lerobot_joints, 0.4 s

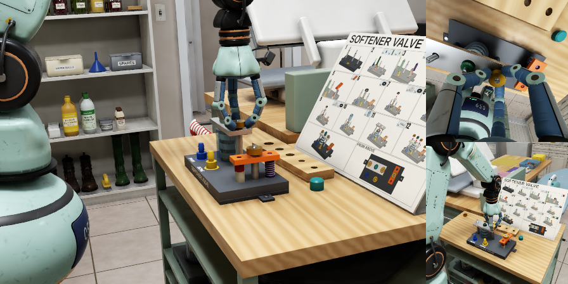R joints -6 11 119 -1 43 100, 389 42 118, 0 0 -100, -4 -100 0, 23, tips 0 -19 146, 19 5 146, -14 14 146. Torso joints 286. Base. Camera 174 -890 340, 16 95 -26, 98 -19 -5
{"j1.pos": -6.2, "j2.pos": 10.7, "j3.pos": 119.3, "j4.pos": -1.2, "j5.pos": 42.9, "j6.pos": 99.5, "grip.pos": 16, "thumb_x.pos": 0.0, "thumb_y.pos": -18.6, "thumb_z.pos": 146.0, "index_x.pos": 18.6, "index_y.pos": 5.5, "index_z.pos": 146.1, "middle_x.pos": -14.3, "middle_y.pos": 13.9, "middle_z.pos": 146.2, "t1.pos": 286.1, "forward.pos": 0.0, "left.pos": 0.0, "turn_left.pos": 0.0}

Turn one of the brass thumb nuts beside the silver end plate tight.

{"j1.pos": -6.2, "j2.pos": 9.3, "j3.pos": 118.7, "j4.pos": -1.2, "j5.pos": 44.9, "j6.pos": 99.7, "grip.pos": 30, "thumb_x.pos": 0.0, "thumb_y.pos": -29.7, "thumb_z.pos": 146.0, "index_x.pos": 26.8, "index_y.pos": 14.1, "index_z.pos": 146.2, "middle_x.pos": -26.0, "middle_y.pos": 16.0, "middle_z.pos": 146.2, "t1.pos": 286.0, "forward.pos": -0.2, "left.pos": 0.0, "turn_left.pos": 0.0}
